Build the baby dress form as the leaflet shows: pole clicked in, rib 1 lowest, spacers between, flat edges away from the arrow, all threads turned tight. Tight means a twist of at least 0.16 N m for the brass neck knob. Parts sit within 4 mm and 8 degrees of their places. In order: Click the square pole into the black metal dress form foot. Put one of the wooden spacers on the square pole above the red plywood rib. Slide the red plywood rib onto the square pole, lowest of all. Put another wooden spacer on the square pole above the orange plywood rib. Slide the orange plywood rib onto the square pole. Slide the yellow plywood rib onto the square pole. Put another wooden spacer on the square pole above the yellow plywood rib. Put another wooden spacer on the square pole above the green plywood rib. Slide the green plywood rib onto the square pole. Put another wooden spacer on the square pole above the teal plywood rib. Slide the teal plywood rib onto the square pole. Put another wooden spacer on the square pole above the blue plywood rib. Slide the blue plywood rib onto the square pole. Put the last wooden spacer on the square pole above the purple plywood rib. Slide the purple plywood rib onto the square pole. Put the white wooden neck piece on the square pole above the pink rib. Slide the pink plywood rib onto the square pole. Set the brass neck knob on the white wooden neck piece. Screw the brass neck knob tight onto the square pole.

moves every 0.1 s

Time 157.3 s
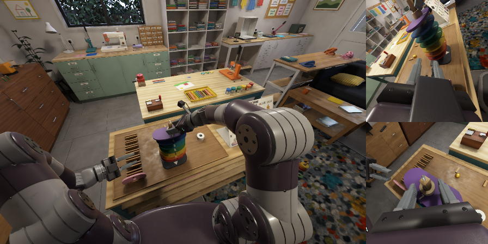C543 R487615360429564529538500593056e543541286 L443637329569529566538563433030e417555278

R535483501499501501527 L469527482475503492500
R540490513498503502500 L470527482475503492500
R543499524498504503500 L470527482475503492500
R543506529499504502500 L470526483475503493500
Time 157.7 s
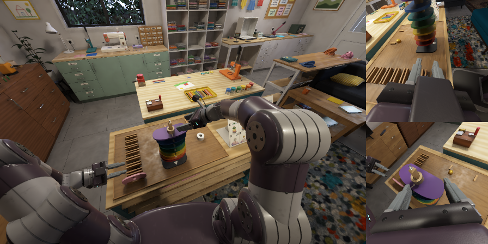C543 R504609365428563530541503591083e547540287 L429649320578540549541526413030e406562279

R542512530499504502500 L474523485478503494500
R540517530499505502500 L481518487483503496500
R537524528500505501500 L489511491489502498500
R533532527501505500500
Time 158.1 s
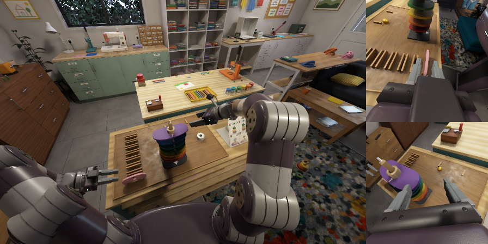C543 R520616377429562533546505589083e553545300 L420657314582544535539501408030e399569280

R527539525501505500500
R522543522500505499500 L500499499
R518546520500505499500
R515547519501504498500
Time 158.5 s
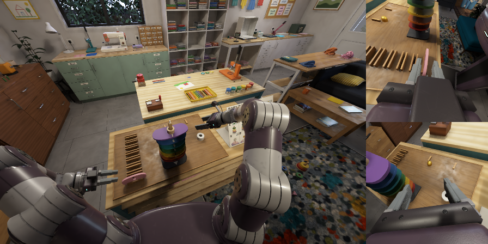C543 R529633387431562537551505586083e557555313 L420657314582545534539500408030e398569280

R515549518501504498500
R515549518501505498500
R515549518501505498500
R515549518501505498500
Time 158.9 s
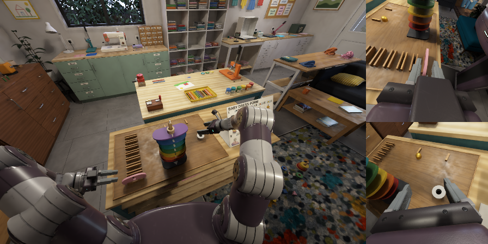C543 R534653396434563542555503583083e561568324 L420657314582545534539500408030e398569280

R513544515501505498500
R509534511502504498500
R506522506501503498500
R503510502
